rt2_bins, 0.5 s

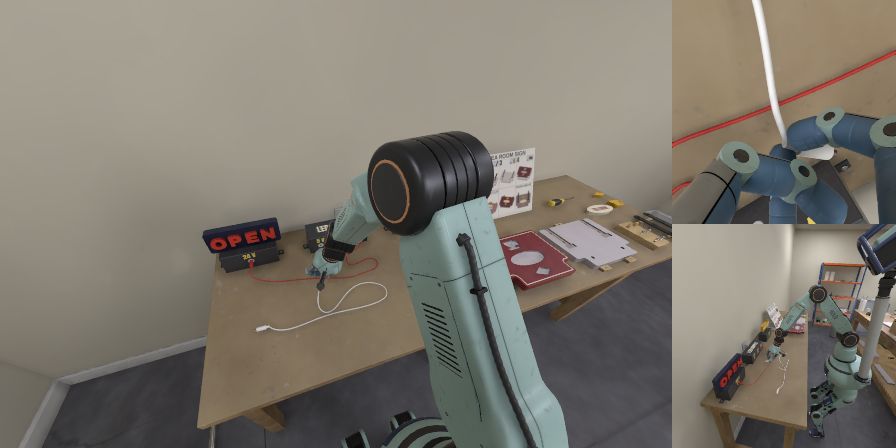R 508 91 56, 29 17 -94, 82 45 34, 16, tips 0 26 97, 11 5 131, -8 4 131. Base. Camera 52 184 709, 70 -23 -67, -31 -95 0

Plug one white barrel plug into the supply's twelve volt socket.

0 146 76 127 127 128 58 253 128 128 128 128 128 128 128 128 128 128 128 128
